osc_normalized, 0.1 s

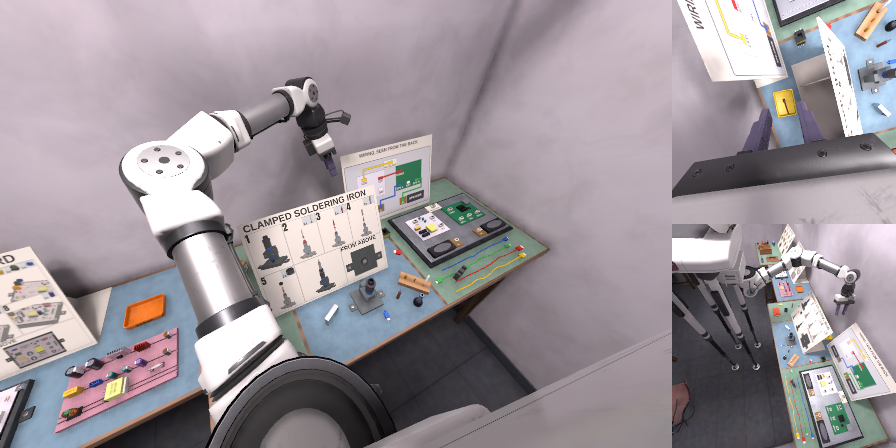R 834 -193 307, 2 -31 -95, -100 -4 0, 36. Base. Camera 247 -24 682, 67 -21 -71, -30 -95 0

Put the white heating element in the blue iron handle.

[-0.101, -0.061, 0.053, 0.019, -0.002, -0.059, 0.35, 0.000, 0.000, 0.000]
